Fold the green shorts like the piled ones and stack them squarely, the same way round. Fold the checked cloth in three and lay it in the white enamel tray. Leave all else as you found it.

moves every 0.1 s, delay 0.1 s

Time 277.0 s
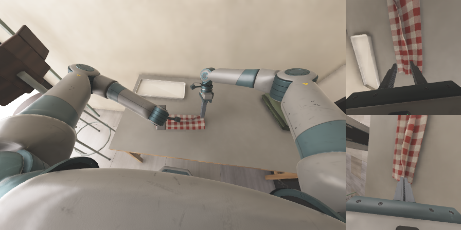C558 R550664350500588453500547588002e604570324 L487663346500589546500546411046e413579343 E508558

L516499498
L516500498498500500500
L516500498
L516500498
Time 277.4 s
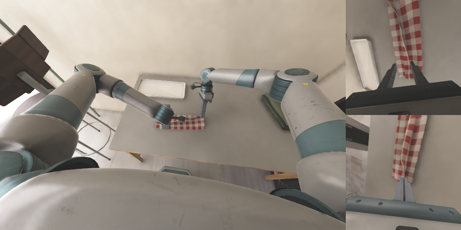C558 R550664350500588453500547588002e604570324 L493663345499590544500544410049e418580344 E508558

L516500498499500499500
L516500498498500500503
L516500498498500500500
L516500499498500500500
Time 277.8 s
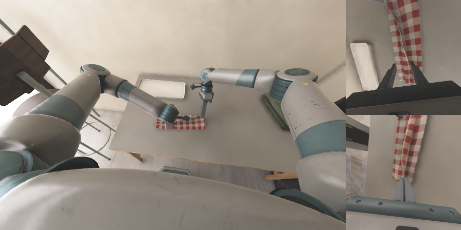C558 R550664350500588453500547588002e604570324 L498664345500590543500543410052e423581345 E508558

L516500499498500500500
L516501499497500499500e513498503
L515503499496500499500
L514505500495500500500
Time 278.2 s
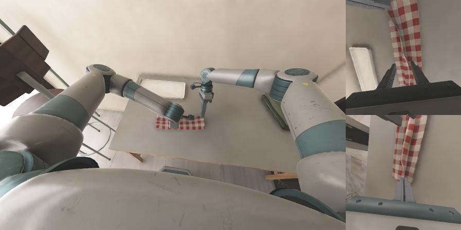C558 R550664350500588453500547588002e604570324 L503664345500591541500541409052e426581346 E508558

L514507500495500500500
L513508501494500500500
L509508503493500500500
L506506507493500500500
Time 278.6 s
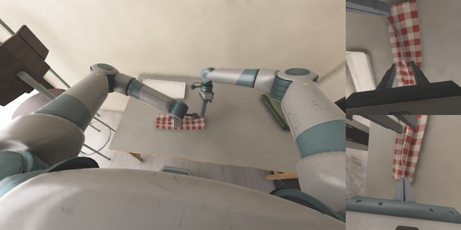C558 R550664350500588453500547588002e604570324 L508666346500594534500534406052e430581346 E508558

L502504510493500500500
L500501512494500499500
L498500513494500499500
L496500513495500499500
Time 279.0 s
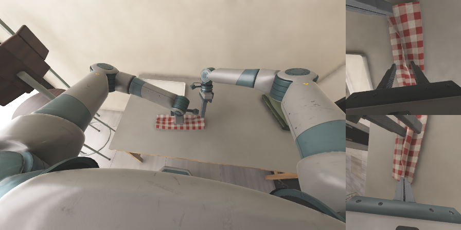C558 R550664350500588453500547588002e604570324 L509668348499596527500527404052e429580346 E508558

L493500512495500500500
L491500510495500500500
L489500508495500500500
L487500506496500500500
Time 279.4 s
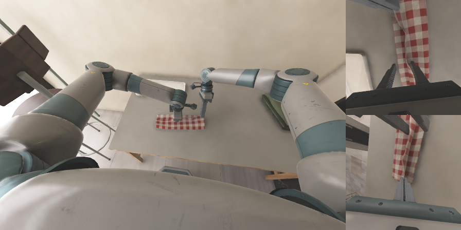C558 R550664350500588453500547588002e604570324 L507668353500598521500521402052e426579346 E508558

L484500504
L484499502
L484499500
L484499500
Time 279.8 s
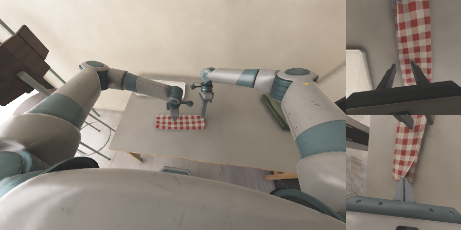C558 R550664350500588453500547588002e604570324 L502669354500598518500518402052e421578346 E508558

L484499500
L483499500e486495498
L484499499
L484499499
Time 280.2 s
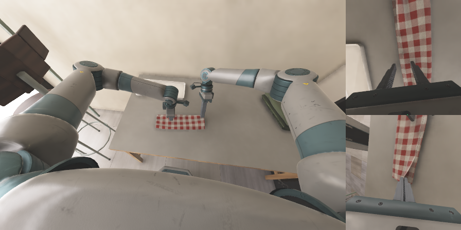C558 R550664350500588453500547588002e604570324 L497668355500598518500518402052e416577345 E508558

L484499499
L484499500
L484499500
L483499500
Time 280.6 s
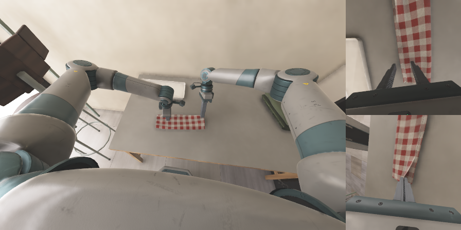C558 R550663350500588453500547588002e604570324 L492668355500598518500518402052e411576344 E508558

L484499499
L484499499
L484499499
L484499500
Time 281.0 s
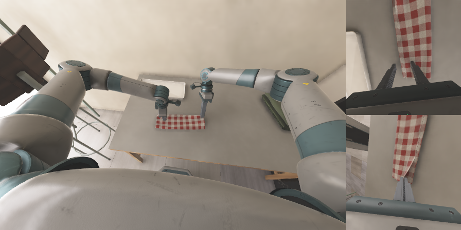C558 R550663350500588453500547588002e604570324 L486668355500598518500518402052e405575342 E508558

L484499500
L484499501
L485499501
L488499501
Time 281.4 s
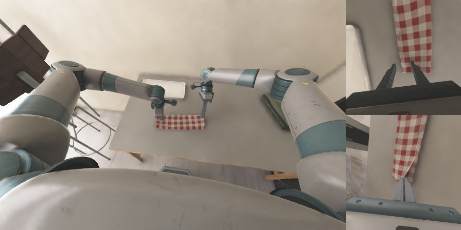C558 R550663350500588453500547588002e604570324 L481668355500598518500518402052e401574340 E508558

L491499500
L494499500
hold
hold
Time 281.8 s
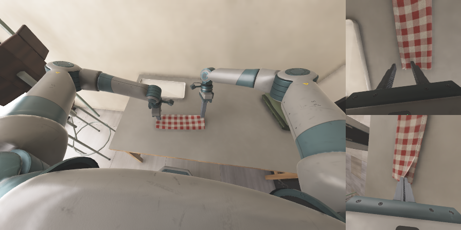C558 R550663350500588453500547588002e604570324 L478668356500598518500518402052e398574339 E508558

hold
R500502500494500500500
R501505502488500500500e469514509 L500499499499501500500
R500507503484500500500
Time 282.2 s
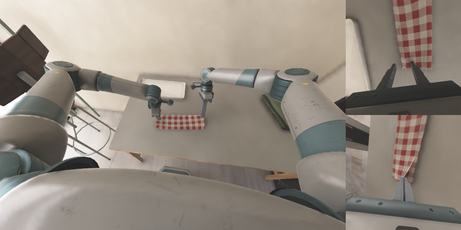C558 R550664350500587451500549587002e601572325 L477668356500598518500518402052e398573339 E508558

R500507503483500500500
R500506503483500500500
R500504502485500500500
R500502500488500500500
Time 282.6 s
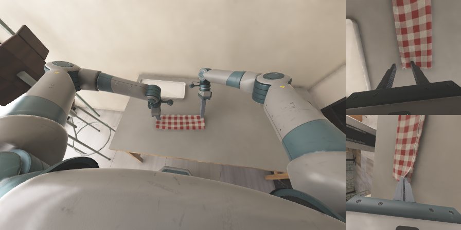C558 R550667351499577436500564577002e590578327 L477669356500599517500517401052e398573339 E508558

R500501498491499499513
R500498497
R500497496498499500512
R500495496500500500500
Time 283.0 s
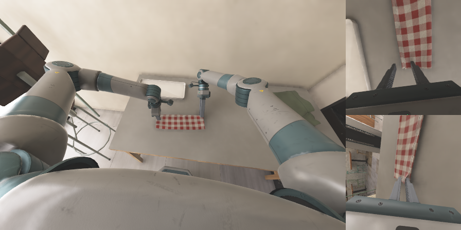C558 R550667351500568427500573568015e577584328 L477669356500599517500517401052e398573339 E508558

R501495497
R500495499
R500496501 L500498499
R500496505501500500500 L500496499
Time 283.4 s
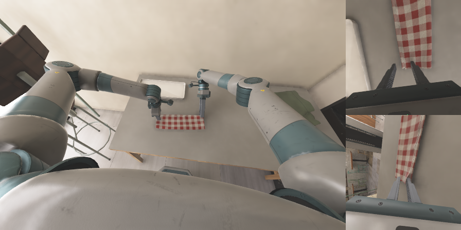C558 R550666351500568427500573568022e578583328 L477669356500599517500517401052e398573339 E508558

R501495508502500500500 L500495500
R501493513505500500500 L500493500
R501492514507500500503 L500492499500499500500
R500491511508502499500 L501491498500496500500
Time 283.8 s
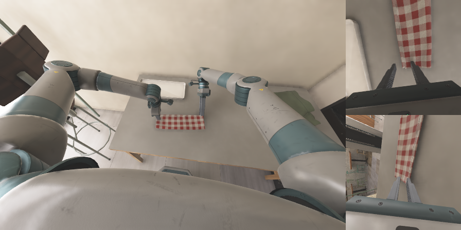C558 R550665354500570428500572570022e577582329 L477667356500599517500517401052e397573339 E508558

R500490506508505499500 L501491497499492500500
R499489502509510499500e533482500 L501490495498487500500
R500488500510513498503 L501489494497483499500e502497502
R499486499511515498500 L502488493496481499500
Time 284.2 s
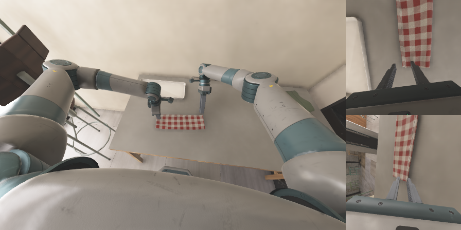C558 R550662357497577436506564577028e588575329 L477664355499599515510515402052e398572339 E508558

R499487499511516498500 L501488493496480499497
R498488499511516499500 L501490493496479499500
R499491499511516499503 L502492493496479499500
R499493499511516498500 L501494493496479499500
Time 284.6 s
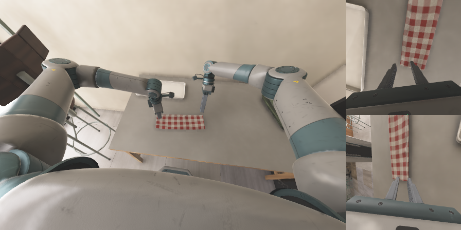C558 R549658357490584447520554582028e599569326 L478661353498599511530511405049e398571340 E508558

R499495498511516498500 L502496493496479499500
R499496497510517497500 L501497493497480499500
R498497495508518496503 L501499493498481499500
R499499493507519495500 L501499493498482498500
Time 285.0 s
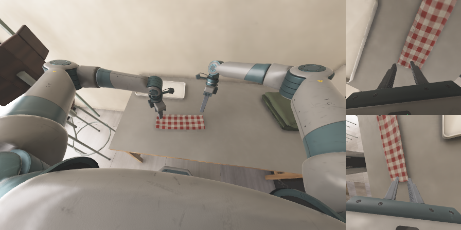C558 R549657357484590461537543583031e611565322 L478660351497600506552507415049e398573339 E508558

R499500491506520495500e517490492 L501500493498482498497
R499500490506520495500 L501499493499482498500
R498500488507520494500 L501499494499482499500
R498500487507519494500 L501499494499482499500e500503499
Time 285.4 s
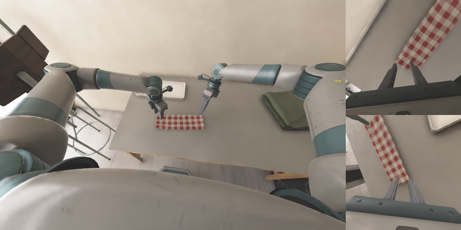C558 R548657355482595473559532574034e619560318 L478660349498600503571504429046e397575338 E508558

R498500487507519494504 L501499494498482499500e500503499
R498500488506519495500 L501499494499482498500e499504498
R498501488506520495500 L501499494499482498500e499504498
R498501489506520495500 L501500495499482499500e498505498
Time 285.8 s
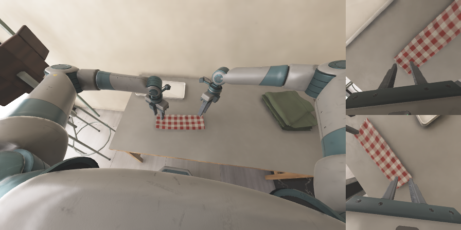C558 R548657351484597484574523563038e622558316 L479660348499600501582502443046e397576338 E508558

R499502490505520494500 L501499495499483499500
R499503491504520494500 L500500495499483499500
R499504491502520494503 L500501495500483500497
R499505491502520494500 L501503495500483500500
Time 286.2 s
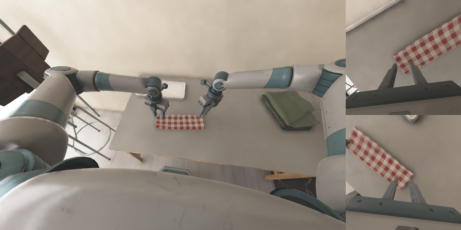C558 R547658348487599493588514545038e624556316 L479660346500600500592500461046e396577337 E508558

R499506492502520494500 L501504495500483500500
R498507492502520494500e491503506 L501504496500483500500
R499507493501520494500e489504507 L501504497500483500500
R499507494501518495500e489502507 L500505497500485500500
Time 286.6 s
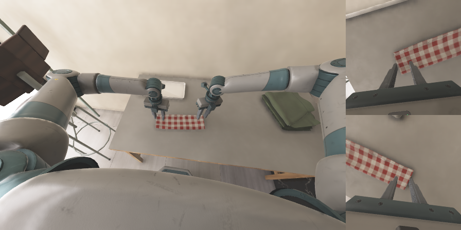C558 R547660346493600498597507523041e622556317 L479661345500600500598500480043e396580336 E508558

R499506495501516495500e492505505 L500505497500487500500
R500505496501512497500e493504504 L500503498500490500500
R499503497501509498500e494505503 L501502499500493500500
hold
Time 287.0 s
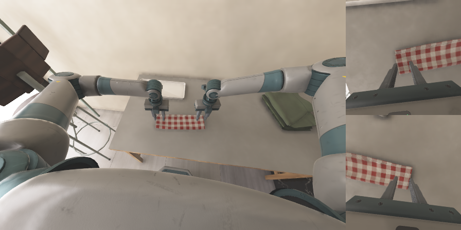C558 R547663344498600500600502504041e619557318 L479663344500600500600500496043e396582335 E508558

R500500499500502499500 L500500499
hold
hold
hold
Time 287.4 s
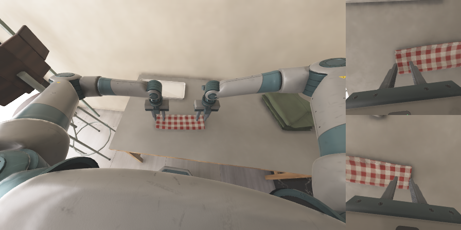C558 R547663344500600500600500500041e618558319 L479663344500600499600500499043e396583335 E508558

hold
R500502499 L501502499
R499505499 L501505500501499500500
R499509499 L501509500
R499512500 L501512500
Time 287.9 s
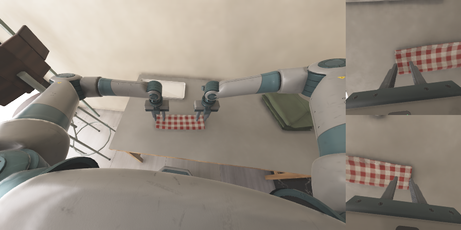C558 R546665344500600500600500500041e618558319 L480664344500600500600500500043e396583335 E508558

R500514499 L501514500
R500515499 L501514500
R500513499 L501513499
R500510499 L500510499
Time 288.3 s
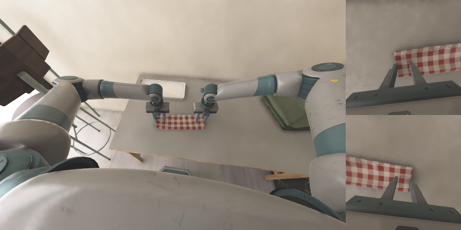C558 R546669344500600500600500500041e617562319 L480669345500600500600500500043e397586334 E508558

R500506499 L500506499
hold
hold
hold
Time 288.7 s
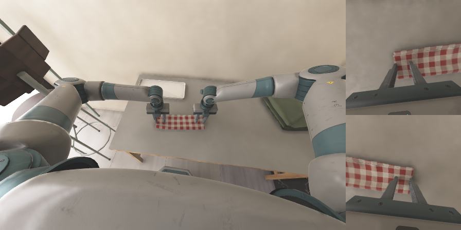C558 R546672344500600500600500500041e617564319 L480671345500600500600500500043e397588334 E508558

hold
R500500499 L500500499
R500501499 L500502499
R500502499 L500503499
R500503499 L500503499
L500503499
hold
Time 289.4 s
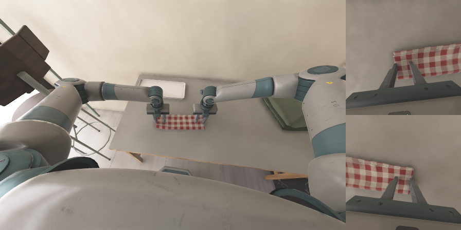C558 R546672344500600500600500500041e617564319 L480672345500600500600500500043e398588334 E508558

L500502499
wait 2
R500501499500500500497 L500502499500500500494
R499502499 L501502499
R498502499500500500493 L502502499500500499490
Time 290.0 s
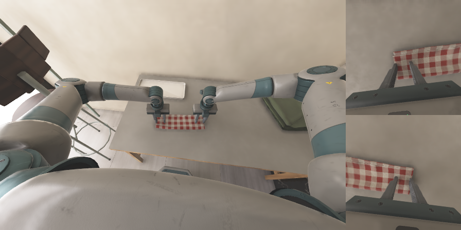C558 R546672345500600500600500500040e617564319 L480672345500600500600500500041e398588334 E508558

R497501499 L503501499500500499496
R497501499500500501496 L503502499500500499497
R496502499 L503502499
R496502499500500501496 L503502499500500500495
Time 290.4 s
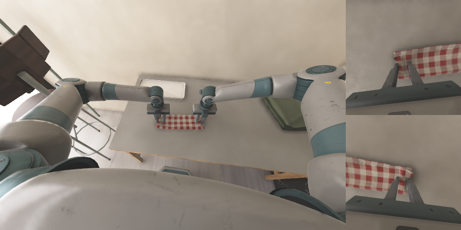C558 R546672345500600500600500500030e616564320 L481672345500600500600500500029e398588334 E508558

R496502499 L504502499
R496501499500500500495 L504502499500500500496
hold
R497502499500500500496 L503502499500500499495
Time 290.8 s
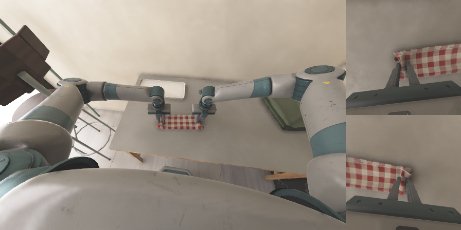C558 R545672345500600500600500500021e615564320 L482672345500600500600500500022e399588335 E508558

R497502499 L503502499
R496502499500500501491 L504502499500500500491
R494502499500500501491 L506502499500500500491
R492501499500500500494 L508502499500500500495
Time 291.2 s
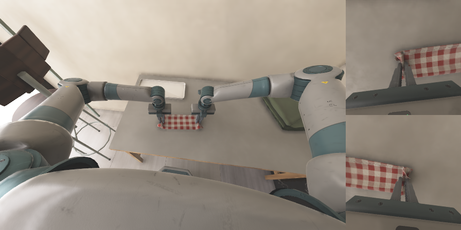C558 R544672345500600500600500500011e615565321 L483672345500600501600500500011e400589335 E508558

R493502499500500500494 L507502499500500500495
R495502499500500500495 L505502499500500500495
R498502499500500501495 L502502499
R499502499500500501495
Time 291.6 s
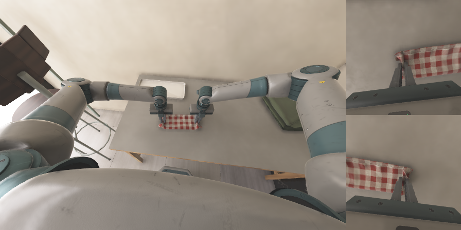C558 R542672344501600500600499500010e613565321 L485672345499600501600501500009e402589336 E508558

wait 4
R499501499
hold
hold
R501496499 L500496498
R501490500 L499490498499499499500
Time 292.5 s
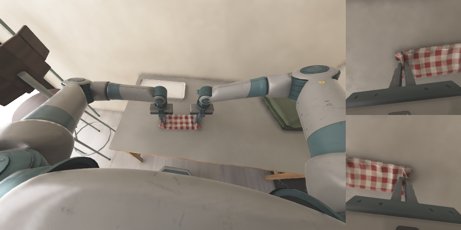C558 R541672344500600500600500500010e613565321 L485672345499600501600501500009e402589336 E508558

R501481502 L498481500
R500474504501501500500 L497474503500500499500
R498472507 L496472508
R497473512 L494474513500501500500
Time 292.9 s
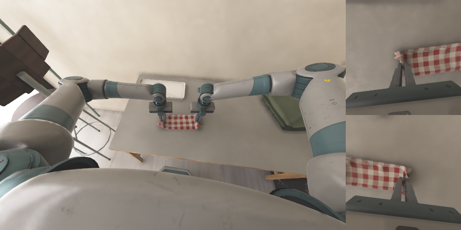C558 R542667345500600500600500500010e614562321 L484667345501600500600499501009e401587336 E508558

R495475516500501500500 L493477518
R494479518 L492479522500501500500
R492483520500502500500 L491482523500502500500
R490485522e485491509 L490485525
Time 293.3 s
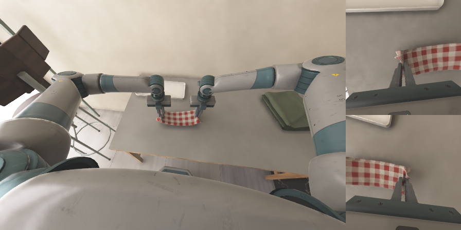C558 R540659350500600500600500499010e613558322 L482659350501600500600499500009e399582337 E508558

R489488523500502499500 L488489526500502500500
R489491524 L488491527
R488492525500502500500 L487492528500502500500
R488493525 L487493528e498490502
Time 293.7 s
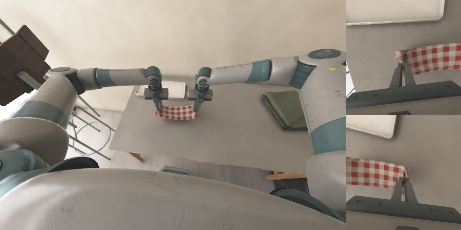C558 R537655357500600500600500497010e608555325 L479655359501600499600499497009e397578337 E508558

R487494525 L487494527e498490502
R487495524501501500500 L488495527501501500500
R487495524 L488495527
R488495524501502500500 L488496528501501500500
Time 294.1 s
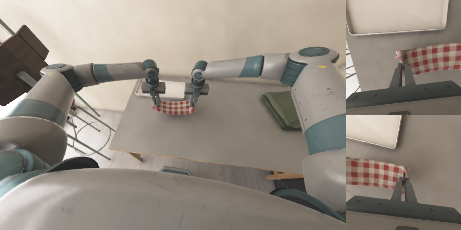C558 R533653366500600500600500495010e602555327 L474653369501600499600499496009e395574338 E508558

R488496525 L488496528501502500500
R488497525501502500500 L488497528
R488498525 L488498528
R489499525501502500500 L489498528500501501500
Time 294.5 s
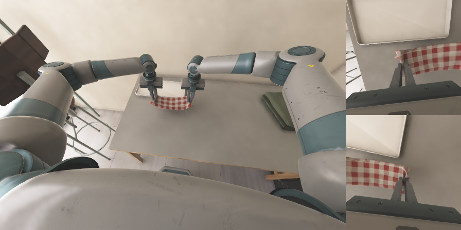C558 R528652374500600500600500493010e595556330 L470652378501600500600499494009e395573338 E508558

R489499525e474504507 L489498529500502501500
R490499526 L490498529
R490498526501502500500 L490499529501502500500
R490499525 L490499528
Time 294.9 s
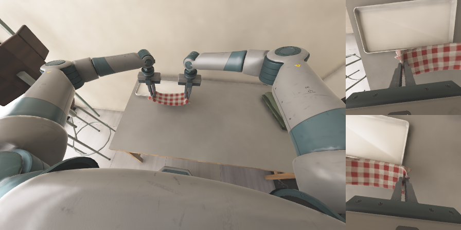C558 R524652384500600500600500492010e585557332 L466652389500600499600500492009e398572339 E508558

R490499525501502500500 L490499528501502500500
R490499525 L490499528
R491499523500502500500 L492499526
R493499519 L493499522501501500500
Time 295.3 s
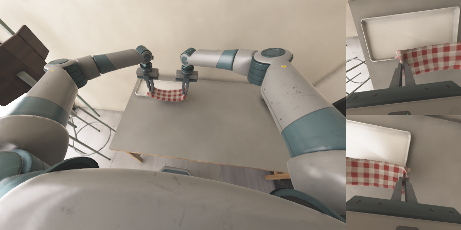C558 R521652392500600500599500490010e579559334 L463653398501600499600499490009e401572340 E508558

R495499514 L495499517
R497498510 L497498511
L498498506
hold
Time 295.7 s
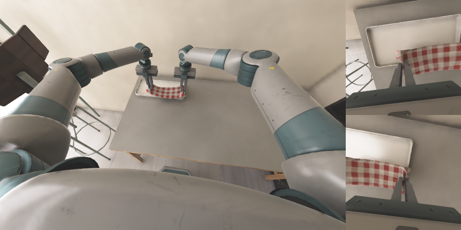C558 R519652398500600500599500489010e572561334 L461653404501600500599499489009e403572342 E508558

hold
hold
hold
B501501500
B507506500
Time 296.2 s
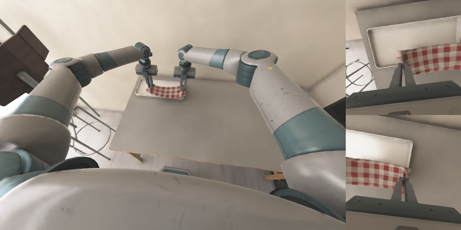C558 R519652399500600500599500489010e571561334 L460653405501600500599499489009e404572342 E508558

B518516500
B528524500
B531528500
L498502501499500500500 B528526500
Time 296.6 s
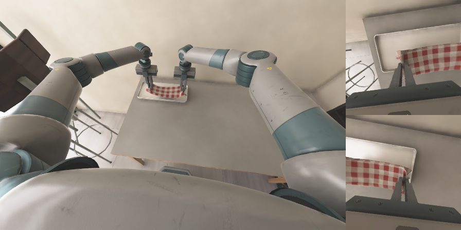C558 R518652399500600500599500489010e571562333 L460653406501600500599499489009e405572341 E508558

B519517500
B508506500
hold
hold
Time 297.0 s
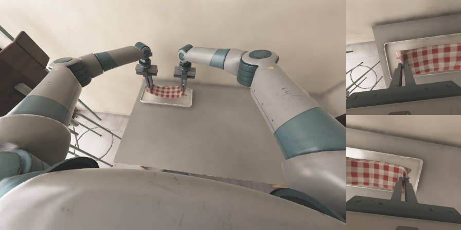C558 R520652397501600500599499489010e572561333 L461653404501600499599499489009e405571341 E508558

hold
hold
hold
hold
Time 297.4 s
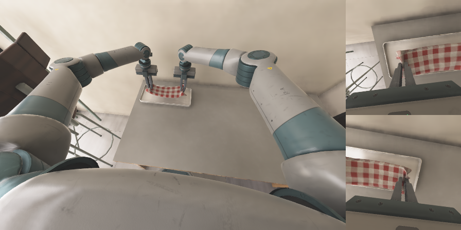C558 R519652398500600500599500489010e571561334 L460653405501600500599499489009e404572342 E508558

hold
hold
hold
hold
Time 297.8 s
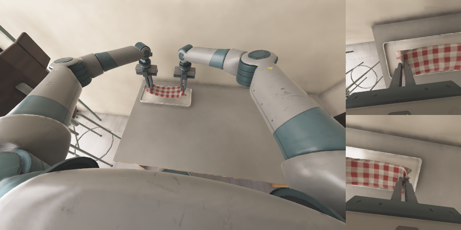C558 R519652399500600500599500489010e571561334 L460653405501600500599499489009e404572342 E508558

hold
hold
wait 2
R501502499 L500501499
R501506499 L500505500
